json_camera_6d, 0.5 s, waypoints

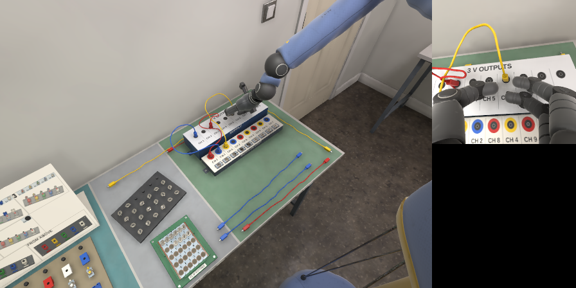R 91 -154 1142, -36 18 92, 85 -34 40, 18, tips 0 -22 160, 15 24 161, -15 12 158. Base. Camera 921, -4 -61 -79
{"arm": {"position": [0.091, -0.154, 1.142], "rotation": [-0.380, -0.924, 0.032, 0.853, -0.337, 0.399], "gripper": 0.018, "thumb": [0.000, -0.022, 0.160], "index": [0.015, 0.024, 0.161], "middle": [-0.015, 0.012, 0.158]}, "base": [0.000, 0.000, 0.000]}

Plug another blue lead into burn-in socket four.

{"arm": {"position": [0.139, -0.137, 1.050], "rotation": [-0.666, -0.745, 0.047, 0.727, -0.632, 0.268], "gripper": 0.023, "thumb": [0.000, -0.023, 0.159], "index": [0.015, 0.021, 0.160], "middle": [-0.015, 0.021, 0.160]}, "base": [0.000, 0.000, 0.001]}
